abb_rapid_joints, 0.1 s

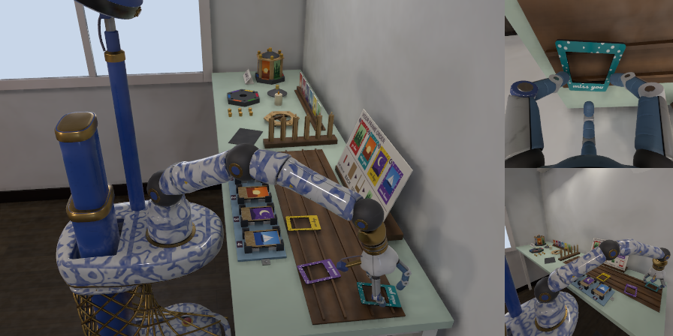R joints 39 52 4 52 9 60 -96, 633 -363 41, 32 -3 -95, 55 82 16, 61, tips 0 -41 146, 35 24 146, -28 16 145. Torso joints 439. Base. Camera 206 -1128 895, 9 85 -52, 99 -11 0
MoveAbsJ [39.3,51.9,3.6,52.2,9.1,60.4,-95.7], vmax, fine, tool0;
g_MoveTo 61.2;
Set_thumb [0.0,-41.0,146.2];
Set_index [34.7,24.0,146.3];
Set_middle [-28.3,16.3,144.7];
Set_torso [439.5];
Set_base [0.0,0.0,0.0];

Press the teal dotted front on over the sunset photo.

MoveAbsJ [37.8,47.6,2.1,56.6,9.0,59.5,-90.9], vmax, fine, tool0;
g_MoveTo 46.4;
Set_thumb [0.0,-34.3,144.8];
Set_index [28.7,16.4,144.7];
Set_middle [-27.9,15.9,144.6];
Set_base [0.0,-0.1,0.0];
